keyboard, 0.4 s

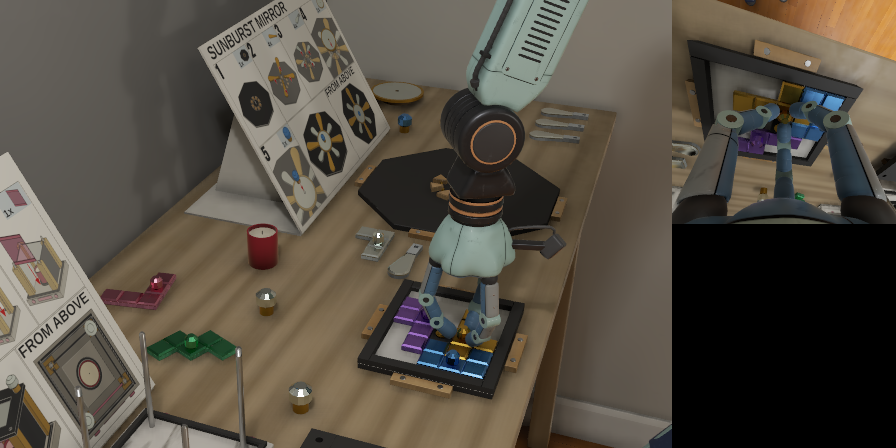R 159 639 921, 1 100 -1, -59 -1 -81, 17, tips 0 -15 147, 14 8 147, -15 9 146. Base. Camera 671, 0 48 88, 100 -1 0

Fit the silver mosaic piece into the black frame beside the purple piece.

> r11 w1 z22 thumb 0 -10 0 index 8 5 0 middle -6 3 0
